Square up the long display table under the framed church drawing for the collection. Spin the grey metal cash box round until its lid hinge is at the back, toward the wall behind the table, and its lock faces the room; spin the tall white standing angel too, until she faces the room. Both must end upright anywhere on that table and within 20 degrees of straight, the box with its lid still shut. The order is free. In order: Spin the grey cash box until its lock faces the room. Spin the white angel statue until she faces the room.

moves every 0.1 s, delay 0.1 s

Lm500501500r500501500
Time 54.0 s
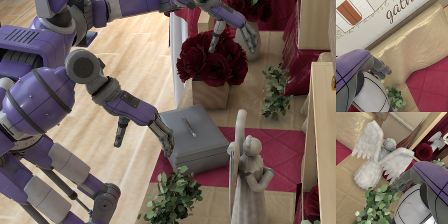C531 R476663486500600500598500480096t515488623i521606624m504606625r487607622e390648466 L536661597500600500402500520096t515512623i521394624m504394625r487393622e492643668

L496506497500503500500t500494501i500506501m500506500r500506500
L489515493499507499500t500489501i500511501m500512500r500512500
L483523489499511498500t500488501i500512501m500512500r500512500
L479528488499513498500t500488500i500512500m500512500r500512500
L476533486500515498500t500494500i500502500m500502500r500506500
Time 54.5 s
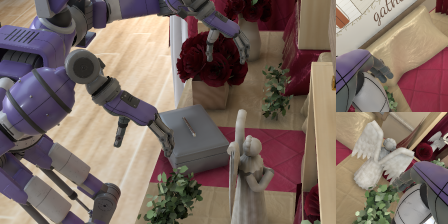C531 R476663486500600500598500480096t515488623i521606624m504606625r487607622e390648466 L529670593502600499406503534075t515498624i521409626m504408625r488408622e490649671

L474534484500516498500t500489500i500505500m500503500r500506500
L474535484501515499500t500497500i500502500m500503500r500502500
L474535484502514499500t500497500i500504500m500505500r500504500e495517503
L474535482502514499500i500504500m500505500e497515499
L476532483502512499500t500488500i500506500m500502500
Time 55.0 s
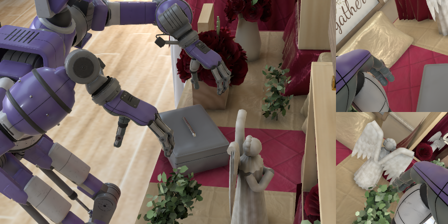C531 R476663486500600500598500480096t515488623i521606624m504606625r487607622e390648466 L514689584506600500420504560063t515491624i521414626m504414625r488414622e487659673

L479528484502510500500t501475497i500512499m500506499
L482525485503508500500t500497500i500502500m500502500
L484522486503507499500t500511500i500496500m500500501
L486518488502505499500t499516501m500498500
L491512492501503500500m500499500
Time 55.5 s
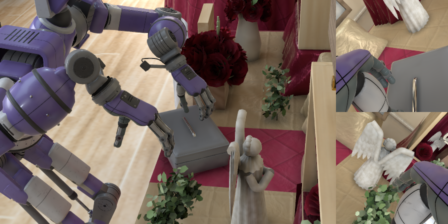C531 R476663486500600500598500480096t515488623i521606624m504606625r487607622e390648466 L504702577507600504430502571057t515488624i521417625m504416626r488415622e488667667

L496505497
L499501499500501500500
L500500500
hold
L499503501
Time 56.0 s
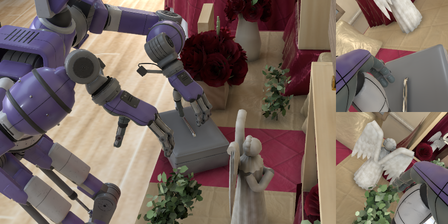C531 R476663486500600500598500480096t515488623i521606624m504606625r487607622e390648466 L503704576508600504431502572060t515491624i521416625m504416625r488415622e487668667

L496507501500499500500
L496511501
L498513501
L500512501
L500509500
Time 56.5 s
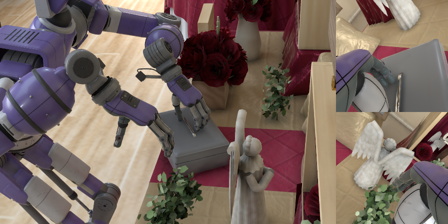C531 R476663486500600500598500480096t515488623i521606624m504606625r487607622e390648466 L502709577508600504430502572060t515491624i521416625m504416625r488415622e486671668

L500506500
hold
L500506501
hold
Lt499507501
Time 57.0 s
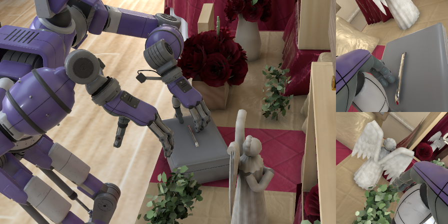C531 R476663486500600500598500480096t515488623i521606624m504606625r487607622e390648466 L502709576507600505430502572054t516484624i521416625m504416625r488415622e486671667

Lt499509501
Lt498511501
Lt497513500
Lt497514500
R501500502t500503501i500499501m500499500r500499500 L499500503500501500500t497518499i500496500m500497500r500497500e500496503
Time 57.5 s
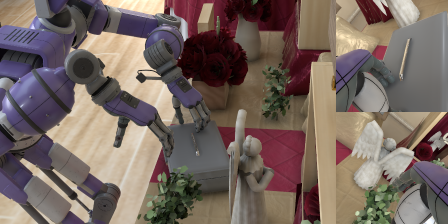C531 R476663486500600500598500480096t515488623i521606624m504606625r487607622e390648466 L502709576507600504430502572056t516486624i521416625m504416625r488415622e486671667

R502501504500499500500t500508502i500496501m500498500 L499487503500502500500t497524498i500491500m500491500r500491500e503489503
R507503513500496498500t500503501i500498501 L497478502500506499500t499518498i500486500m500486500r500487500
R513507526500493496500t500498499i500501500 L492480504501513501500t501509500i500486500m500486500r500488500
R519511537500491495500 L489486506502518502500t501501501r500491500
R522512541500490495500t500497499 L489489506502519502500t501498501
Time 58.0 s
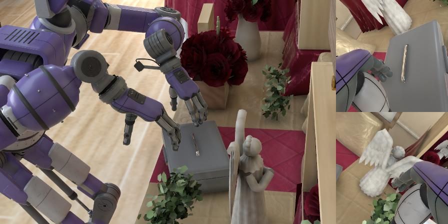C531 R482666496505600500599495489096t515490624i521604625m504604625r487606622e392640465 L499701579507600505444499583096t515511623i521398625m504399626r488400622e487664671

R523513541501491494500 L487492506502520503500
R524515540502492493500 L486493506503520503500
R526516540502492493500e533462510 L485495505504520503500
R528516538502493493500 L486496505504519503500
R531518536503494492500 L486498505505519503500
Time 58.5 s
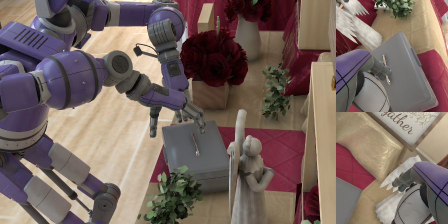C531 R498674517515599502599485504096t515489623i521604625m504604625r487606622e408615469 L491697582505599510479492597096t515509624i521398625m504398625r488398622e486659675

R533518533504495492500 L485499505505519503500
R535519530504496492500 L485501504506519502500
R536520527504497492500 L486502504506518502500e505494495
R539521523504498492500 L486503505506518501500
R541521519504499492500 L487503504506517501500
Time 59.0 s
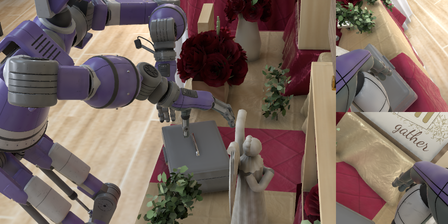C531 R518684532528596508595471510096t515489623i521604625m504604625r487606622e432617476 L483698586508598518515481597096t515509624i521398625m504398625r488398622e488657673

R541521516504500492500 L487504503507516501500
R540521511504501493500 L489505504506514500500
R538519507504501494500 L491504503505512499500
R534516505503502494500 L492504503505510499500
R530514503502502494500 L493504502505509499500
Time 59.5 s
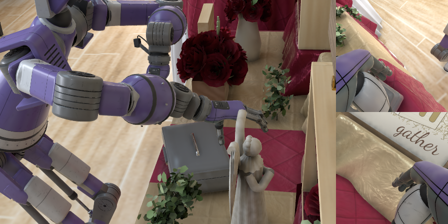C531 R539695537539591513591460507096t515489623i521604625m504604625r487606622e449630482 L478700588515595526538470588096t515509624i521398625m504398625r488398622e491656668

R526513501502502495500 L494503502504507500500
R518509500502502497500 L497502502502504500500
hold
R502500500 L499501500500501500500
hold
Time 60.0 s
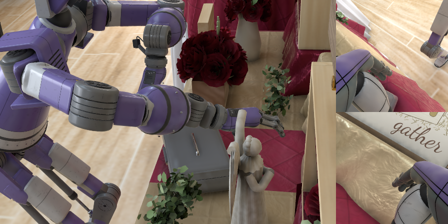C531 R547699538543589514590456504096t515489623i521604625m504604625r487606622e453636485 L476701589517594528545467583096t515509624i521398625m504398625r488398622e491657666

hold
R495500497496497500500t500505501i500498500r500496500 L500499500499502500500t500503499i500497499m500496500r500496500
R491500495493495500500t500510502i500496501m500498500 L500498499498503499500
R494501496492495501500t500503501i500498501r500499500 L500500499498504499500
R501503498492496503500i500499500m500497500r500499500 L501502499498504499500
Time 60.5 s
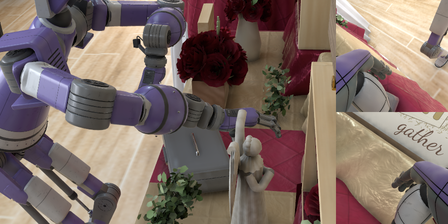C531 R545699536542590509590458513092t515496625i521602625m504603625r488602622e452633484 L476701588519595525548468582096t515512623i521395624m504394625r487394622e491657667

hold
hold
hold
R500507499 L501510500500501500500
R500516499 L502520501
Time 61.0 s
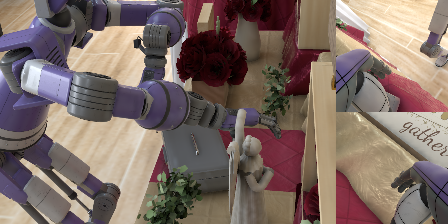C531 R545701536540592506590460516093t515493624i521601625m504601625r488602622e453632485 L477703588520595524550469581096t515512623i521395624m504394625r487393622e491658667

R500521498 L502526501
R499521498 L502527500
R496519499 L503524500e497508501
R494515500 L506518502
R491508502501499501500 L511509509502500499500
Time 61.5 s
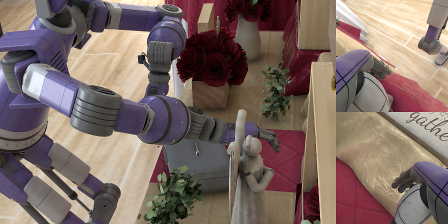C531 R544711535539592506590460516093t515493624i521601625m504601625r488602622e453640485 L479716589520595524550469581096t515512623i521395624m504394625r487393622e489664668

R488503504503498501500 L515502516505501498500
R489501507505497502500 L515497523508502496500
R489502512507496504500t501497499 L516495529511502495500
R490501514507496504500t501496499 L516495531512501495500r498507502
R491502514506496503500t502495499 L515495529511501496500r498509502
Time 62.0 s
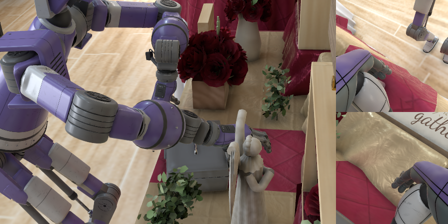C531 R539712540535592517591462517089t513497625i521601625m504601625r488602622e451641483 L487715601528589537550454573096t515512623i521395624m504394625r489388620e488659673

R493501512505496503500t502494498 L513495523509500496500r498509503
R495501509504497502500t503494498 L509496517507500496500r497509502
R502501504503499501500t504493498 L500498510r497506502
R507501501 L492499505r499501500
R506500500t504495499 L493500502r501497500
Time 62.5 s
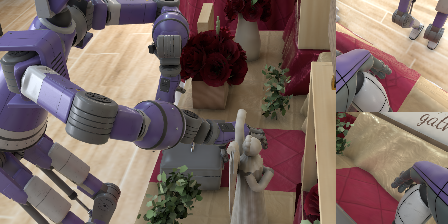C531 R539712544532592524591464519096t517490623i521601625m504601625r488602622e452642483 L490713610533583545548444568096t515512623i521395624m504394625r486398622e487657676

R502500500500500500500t500500501 Lr501496499
Rt498503501
R500500500
R501498499 L498498500
R504488496 L493489502500497501500
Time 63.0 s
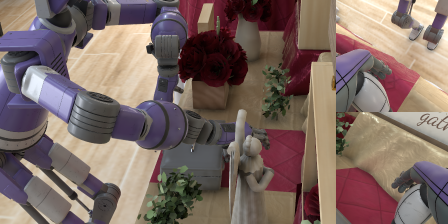C531 R539712544531592524591464519094t515492624i521601625m504601625r488602622e452642484 L489712610532583545548444568096t515512623i521395624m504394625r487394622e487657676

R506476493499499499500 L488477504499492503500
R497467489498499498500 L488467507497485505500e494482514
R484465486497501499500 L492460510495478506500
R470471485497504501500 L499457512493474505500
R459482486497506503500 L506458513493474504500
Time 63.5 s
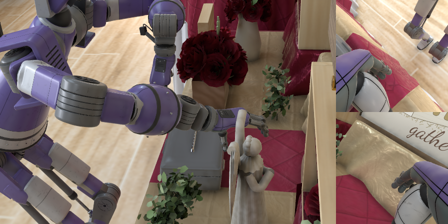C531 R533696538533592520591463519094t515492624i521601625m504601625r488602622e444628479 L484695614511588546528453584096t515512623i521395624m504394625r487394622e482648684

R454492485497509506500 L511459514493473503500
R452501483498512509500 L513462515493473501500
R456509482499514510500 L513467514494476499500
R459514480500515512500 L513469514495477498500
R467517478501515512500 L510473514496478497500
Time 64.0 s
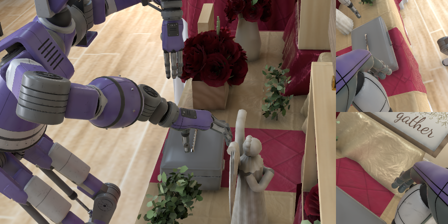C531 R506698528521597513598480495094t515492624i521601625m504601625r488602622e429623472 L491673622489594532481466592096t515512623i521395624m504394625r487394622e472641695

R475517477502515512500 L507476513497480497500
R482516478502514511500 L504480511497484497500
R488514480502512509500 L502484508498487497500
R494509488501507505500 L501492504499493498500
hold
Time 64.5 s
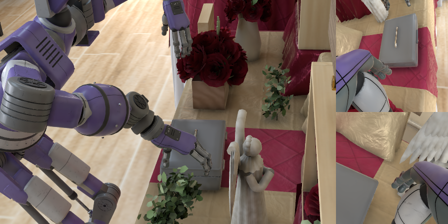C531 R498705519509599514597494475094t515492624i521601625m504601625r488602622e423625470 L492665626487596525458472586096t515512623i521395624m504394625r487394622e466638700

hold
L500500500
R501501499
R501509499
R501518499
R501522500
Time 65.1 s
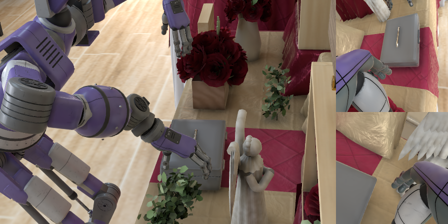C531 R498708519509599513597495475094t515492624i521601625m504601625r488602622e425626470 L492665626487596525459472586096t515512623i521395624m504394625r487394622e466638700

R501525501
R501525503
R501523507501500500500
R502514515
R503506522
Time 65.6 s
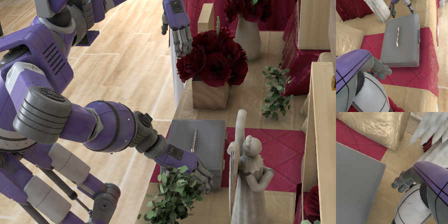C531 R499721521509599514597495475094t515492624i521601625m504601625r488602622e433633472 L492665626487596525459471586096t515512623i521395624m504394625r487394622e466638700

R503502524
R503500524
R503500523t507501501
R503500522500500500500t509501501
R503500519t509501501
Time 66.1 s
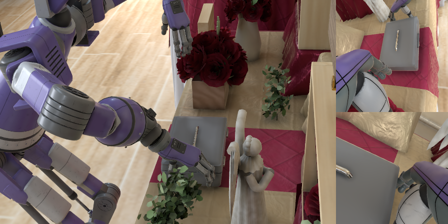C531 R501721533509599514597495475094t509492624i520601625m504601625r488602622e443634478 L492665626487596525459471586096t515512623i521395624m504394625r487394622e466638700

R502499515t510501501i502500501
R501498507t511501501
R500496498t510501501i502499501 L500500501
R499496496t508501501
Ri500499500
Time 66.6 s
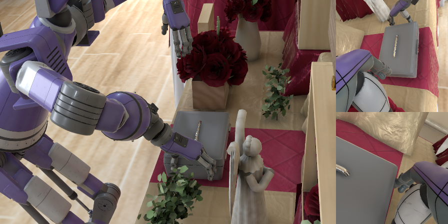C531 R502720536509599514597495475093t518493625i522601626m504601625r488602622e445633479 L492665626487596525459472586096t515512623i521395624m504394625r487394622e466638700

R500500500t503500500
Rt502500500i499501499
R500498499t501499500
R500489493499502500500t500499500
R499479486496505499500
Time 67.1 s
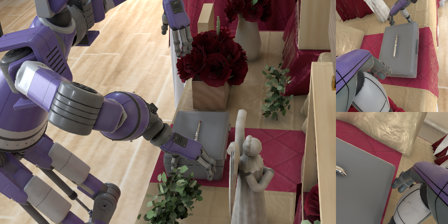C531 R502719535509599514597495475093t519493625i521601625m504601625r488602622e444632478 L492665626487596525459471586096t515512623i521395624m504394625r487394622e466638700

R500468485492509498500t497500500
R502461487490512498500t496500500
R502456488489513499500
R502454487488513500500
R502452487489511500500
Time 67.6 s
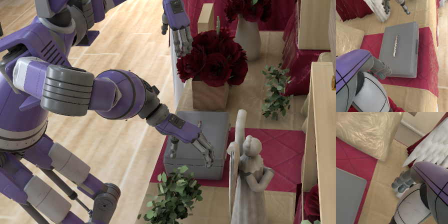C531 R502699527512599496590487458094t515493625i521601625m504601625r488602622e442618481 L492665626487596525459471586096t515512623i521395624m504394625r487394622e466638700

R502452487491509500500
R502452486492508501500
R503451484494507501500
R505453483496504501500
R508456481
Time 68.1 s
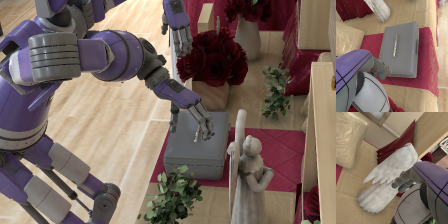C531 R503673518509598480583481447094t515493624i521601625m504601625r488602622e434603483 L492665626487596525459472586096t515512623i521395624m504394625r487394622e466638700

R513458478502499501500
R519462475505496501500
R526470472507493501500
R532479470509490501500
R536487470511488501500
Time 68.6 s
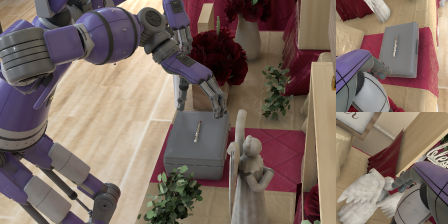C531 R513653505508599489587487452094t515493624i521601625m504601625r488602622e424604478 L492665626487596525459472586096t515512623i521395624m504394625r487394622e466638700

R536496473512488501500
R534502476511489502500
R532506479509490502500
R527507484507491501500
R521507488506493500500
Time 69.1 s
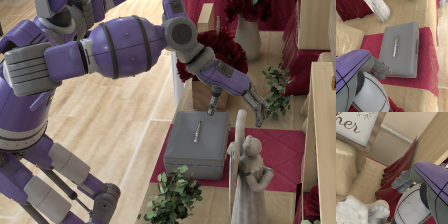C531 R530652491505599511595499469094t515493624i521601625m504601625r488602622e432611478 L492665626487596525459472586096t515512623i521395624m504394625r487394622e466638700

R512505493503496500500
hold
hold
hold
R500509500
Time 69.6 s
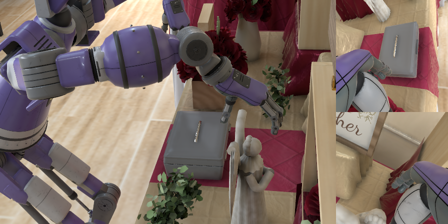C531 R534653489504599515597500475094t515493624i521601625m504601625r488602622e434612478 L492665626487596525459472586096t515512623i521395624m504394625r487394622e466638700

R499519500
R499526500
R500527500e501511496
R500527500e501512496 Le499496500
R500524500e501510497
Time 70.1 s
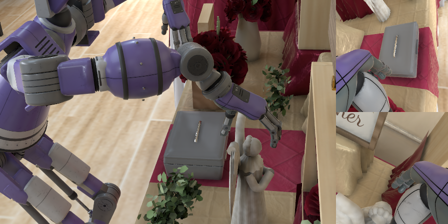C531 R534665489504599515597500475094t515493624i521601625m504601625r488602622e434617476 L492665626487596525459471586096t515512623i521395624m504394625r487394622e466637701

R500516501
R499510501
R500505500
hold
hold
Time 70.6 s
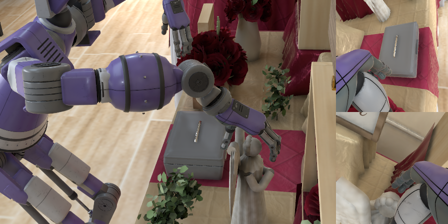C531 R534671489504599515597500474094t515492624i521601625m504601625r488602622e434619476 L492665626487596525459472586096t515512623i521395624m504394625r487394622e466637701

Rt500499500i500496500m500497500r500497500
Ri500491500m500492500r500492500
Ri500487500m500488500r500488500
Ri500488500m500488500r500488500
Ri500487500m500488500r500488500
Ri500487500m500488500r500488500
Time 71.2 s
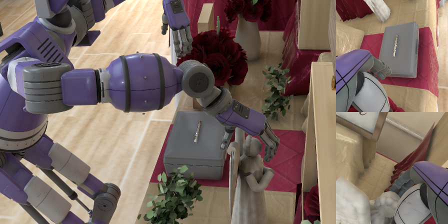C531 R534671489504599515597500474079t515491624i521584625m504586625r488586622e434619476 L492665626487596525459472586096t515512623i521395624m504394625r487394622e466637701

Ri500488500m500488500r500488500
Rt500502500i501500500
Rt500516503i500495499m500500499r500497500
Rt500530503i499487497m500499498
Rt501538501i499480496m500496498
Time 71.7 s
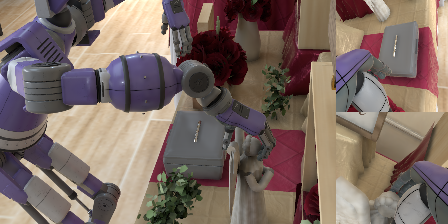C531 R534671489504599515597499474059t515503626i521578625m504576624r488575622e434619476 L492665626487596525459472586096t515512623i521395624m504394625r487394622e466637701

Rt501528500i499478495m500494499
Rt501523497i499474494m500491498r500498500
R500499500
R500497500
R500492500
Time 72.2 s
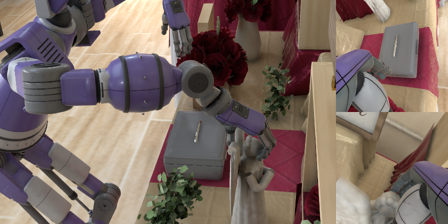C531 R534671489505599515597499474052t514509626i521577625m504574624r488573622e434619475 L492665626487596525459471586096t515512623i521395624m504394625r487394622e466637701

R500488500
R500483501
R500482501t504527496i499475493m501492498r500498500
R500486501
R499490500501500501500
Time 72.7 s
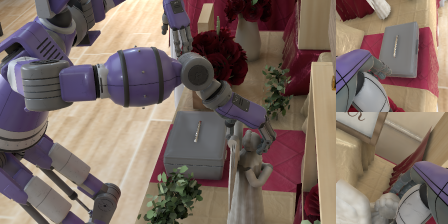C531 R534666489504599515597500474052t515506625i521574625m504572624r488571622e434617476 L493665626487596525459471586096t515512623i521395624m504394625r487394622e466637701

hold
Rt503529497i499477494m500495499r500499500
hold
hold
R500496501
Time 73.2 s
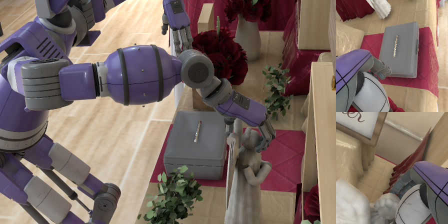C531 R534665488504599515597500474052t515506625i521574625m504572624r488570622e434617476 L493665626487596525459471586096t515512623i521395624m504394625r487394622e466637701

hold
R499496501
hold
hold
R500496508500505500500
R500496516500510501500
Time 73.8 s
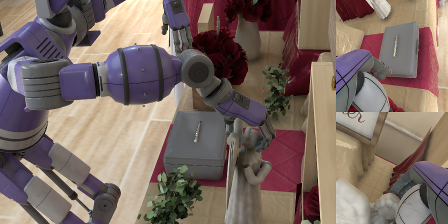C531 R534665490505599515596500472052t514506625i521574625m504572624r488570622e434616477 L493665626487596525459471586096t515512623i521395624m504394625r487394622e466637701

R499496522500512501500
R498496523500514501500
R496496523500516500500
R494497523500517500500
R492497521500517501500e508490511
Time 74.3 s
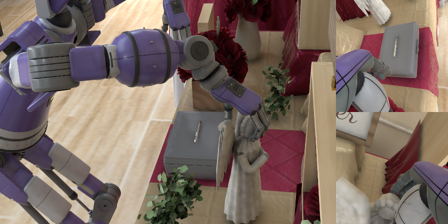C531 R534665502508599513584500446052t515506625i521574625m504572624r488570622e438609482 L493665626487596525459471586096t515512623i521395624m504394625r487394622e466637701

R490496518500518501500e508491511
R487496516500518500500t504531496i499474493m501492499r500497500e506489511
R485496515500517500500
R483497512500517501500e505494508
R482496510500517501500e505500504
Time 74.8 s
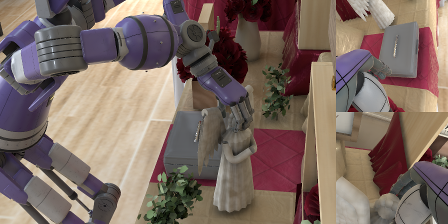C531 R526665511512599509560500420051t517506625i521574626m504571625r488567622e442604487 L493665626487596525459471586096t515512623i521395624m504394625r487394622e466637701

R480496507500517500500e503499503
R479497505501516500500t501532495e500494504
R479497504501514501500e500498501
R480497502500512501500e500503498
R482499500500511501500
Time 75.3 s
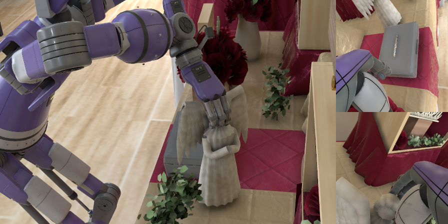C531 R517665514515599505538499407051t515506625i521574626m504571625r488567622e442604488 L493665626487596525459471586096t515512623i521395624m504394625r487394622e466637701

R484502500501509501500
R490505501501505500500
R497509500
R500508499
R500505500
